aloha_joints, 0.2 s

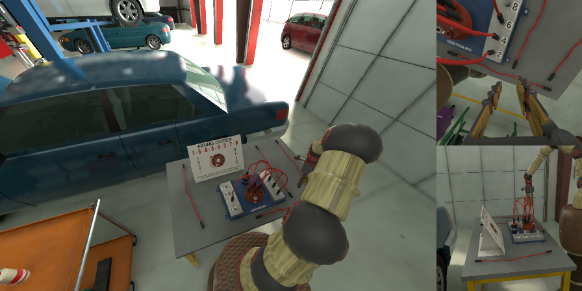R joints 55 17 38 83 -7 46 106, 331 -479 199, -11 1 -99, 40 -92 -5, 36. Torso joints 384. Base. Camera 52 159 1010, 66 -22 -71, -32 -95 0
[0.969, 0.297, 0.662, 1.448, -0.123, 0.806, 1.850, 0.27, 0.384, 0.000, 0.000, 0.000]

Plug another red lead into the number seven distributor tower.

[0.958, 0.411, 0.683, 1.373, -0.191, 0.796, 2.178, 0.27, 0.384, 0.000, 0.000, 0.000]
